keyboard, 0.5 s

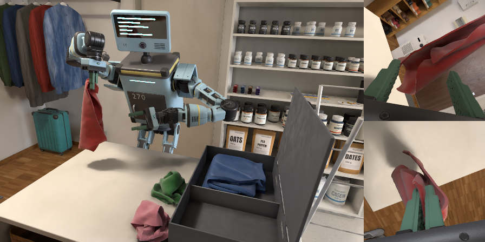R -399 246 1083, -4 98 -21, -37 -21 -90, 4. L -232 422 1110, -93 6 -36, -29 -72 64, 66. Base. Camera 1467, 1 35 94, 100 -4 0

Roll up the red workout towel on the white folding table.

R> x4 L> a31 f5 w11 k16 q5 l3 x7
